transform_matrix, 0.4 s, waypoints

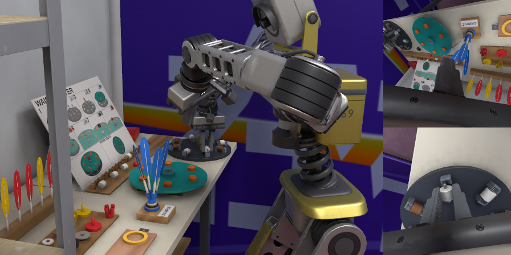R 188 -431 41, 1 -2 -100, 98 18 1, 18. L 309 101 292, 6 -57 -82, 77 55 -33, 0. Base. Camera 416 1164 582, -10 -95 -28, -99 11 1
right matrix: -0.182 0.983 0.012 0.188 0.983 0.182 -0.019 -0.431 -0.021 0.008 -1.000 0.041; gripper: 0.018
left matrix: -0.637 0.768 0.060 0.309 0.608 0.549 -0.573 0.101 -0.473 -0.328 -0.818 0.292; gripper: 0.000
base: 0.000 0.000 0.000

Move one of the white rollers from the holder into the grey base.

right matrix: -0.191 0.982 -0.004 0.188 0.982 0.191 0.001 -0.432 0.002 -0.004 -1.000 0.030; gripper: 0.033
left matrix: -0.638 0.768 0.058 0.310 0.610 0.550 -0.571 0.099 -0.470 -0.328 -0.819 0.291
